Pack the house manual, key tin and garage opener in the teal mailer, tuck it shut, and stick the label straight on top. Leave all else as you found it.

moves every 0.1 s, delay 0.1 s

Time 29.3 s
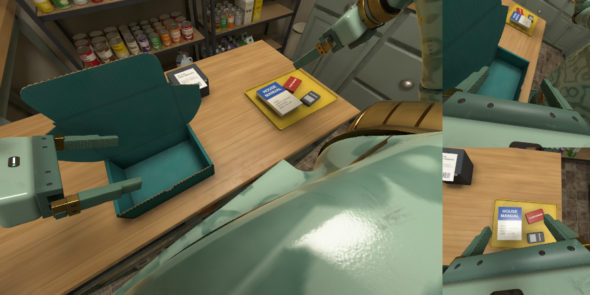C561 R561561359472583549569482570110e620565300 L459566282566559547565487425110e395587216

hold
L497494493498502499500
L492485484496505499500
R500499499 L486478475494506498500
L483473470493507498500
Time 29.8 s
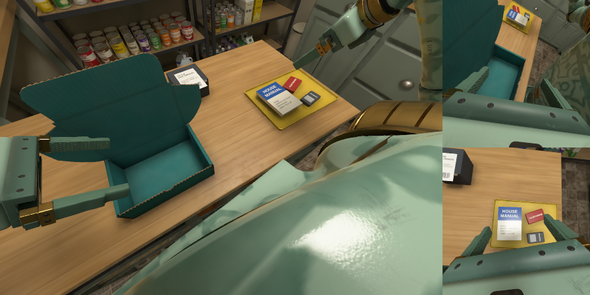C561 R561561359472583549569482570110e620565300 L457562278569560541561483423110e393585215

L480470469494507498500
L477469471496505499500e487480493
L474469476498501500500
L471468481501498501500
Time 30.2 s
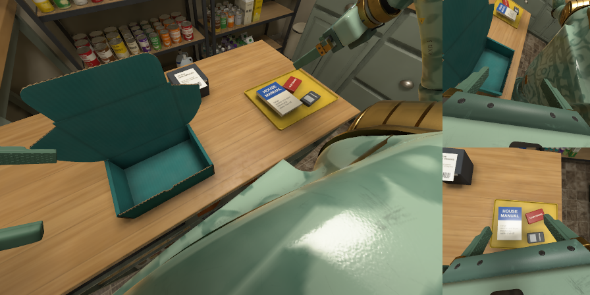C561 R561561359472583549569482570110e620565300 L445547264573561532556476420110e385574211

L468469485504496501500
L466470489507494502500
L469473492507494502500
L476479495505495502500
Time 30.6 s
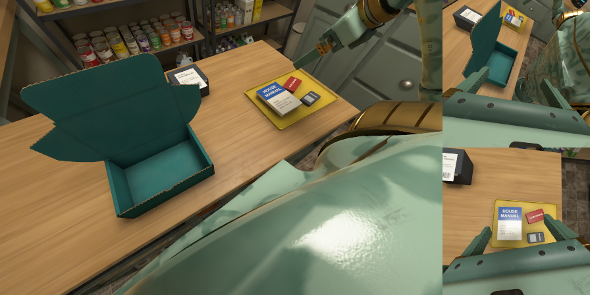C561 R561561359472583549569482570110e620565300 L432536259569560542562483423110e382567204

L486487497503496501500
L494494499
hold
hold
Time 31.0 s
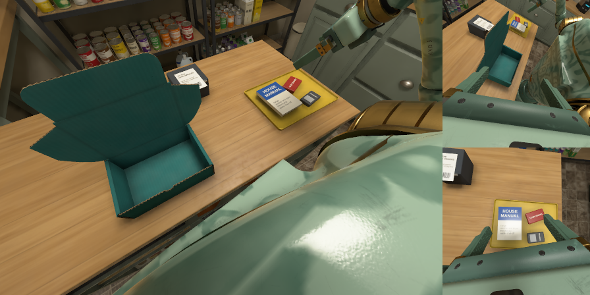C561 R561561359472583549569482570110e620565300 L427531258566559547565486425110e380562200

hold
R500498500 L501498499
R501493499e501493499 L501494499e500490492
R501488499e502487498 L501488499501500500500e500480483
R501483498e503482498 L501483498e501474481
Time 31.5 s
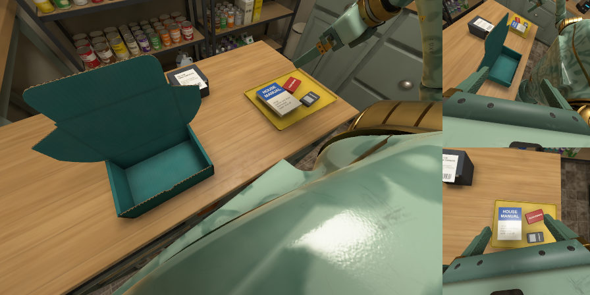C561 R561561359472583549569482570110e620565300 L427531259566559547565487425110e379562199

R501479499e503478499 L501479498e502471485
R500475500e503474500 L500474500e502467488
R500473500501500500500e503472500 L500473500e502466489
R501477499e503476499 L500477499e503472490
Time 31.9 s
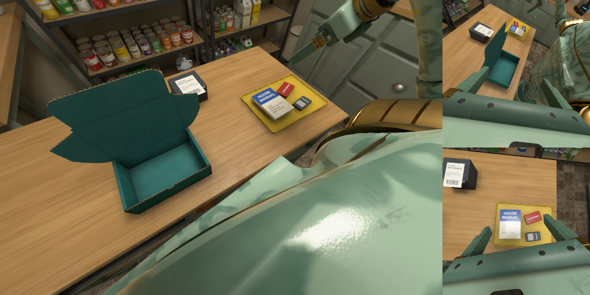C561 R558559363472582549569482570110e618562304 L424530262566559547565487425110e377556195

R500479499e502478499 L500479499e503474491
R500479500e502478499 L500480500e503475492
R500479500e502477500 L500479500e503475493
R500480499e502479499 L500480500e503476494
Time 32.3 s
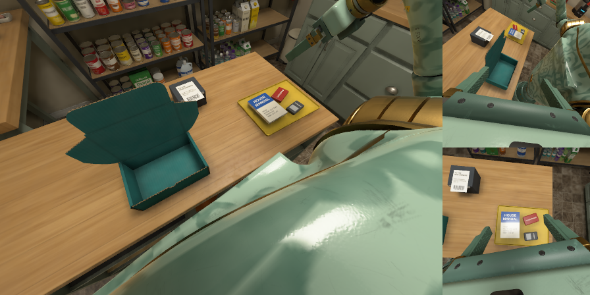C561 R557559365472582550569482570110e617563307 L422530265566559547565487425110e377555195

R500480500e502478499 L500480500e503476494
R500479500e502477500 L500479500e503475495
R500481500e501479499 L500480499e503476495
R500479500e501478500 L500479500e503476495
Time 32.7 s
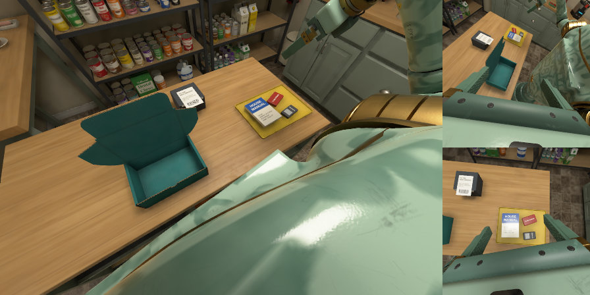C561 R555559368472582549569482570110e616562309 L420530267566559547565487425110e376553195

R500478499e501477500 L500478500e502475495
R500480499e501478500 L500479500e502476496
R501482500499500500500e501480499 L500482500e502479496
R500480501e501478500 L500480500e502477496
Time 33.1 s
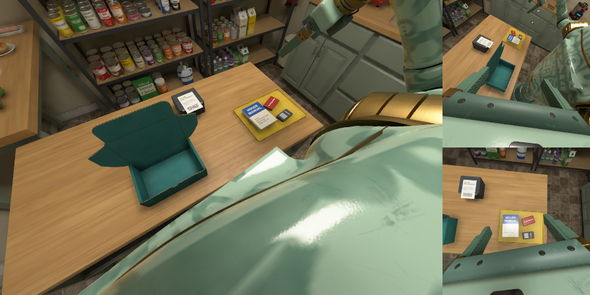C561 R553560370472583549569482570110e615560311 L419530270566559547565487425110e375551195

R500479500e501478500 L500480500e502476496
R500481499e501480499 L500481500e502478496
R500483500e501482499 L500482500e502478495
R500487500e500485498 L500486500e502480493
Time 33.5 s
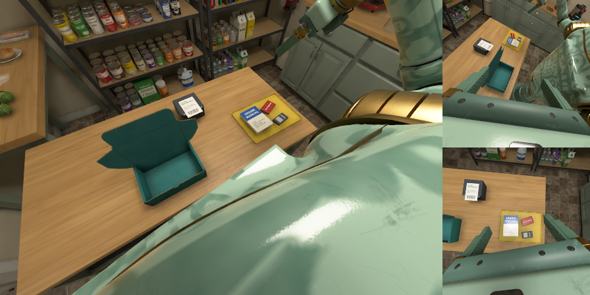C561 R552560372472583549569482570110e614560313 L417530272566559547565487425110e375551196

R500491500e500490498 L499491500e502485494
R500496500 Le501493496
hold
hold
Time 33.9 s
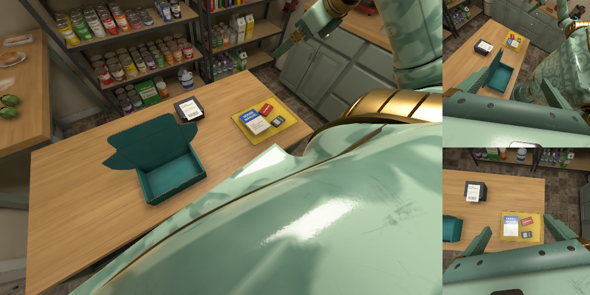C561 R551562373472583549569482570110e614561313 L416533273566559547565487425110e375549194

hold
hold
R500516497499501500500
R499535495497502501500
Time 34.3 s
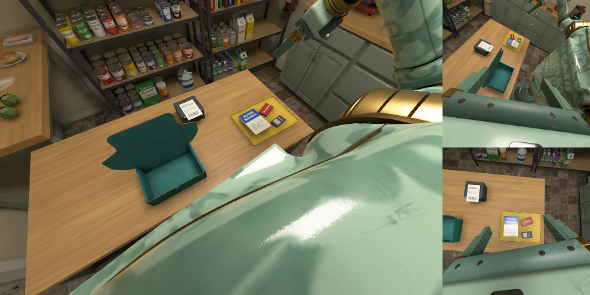C561 R551565373472583549570482570110e614562312 L416532273566559547565487425110e375549194

R499547494496503501500
R500552493496504501500
R500553492496504502500
R499554492496504502500
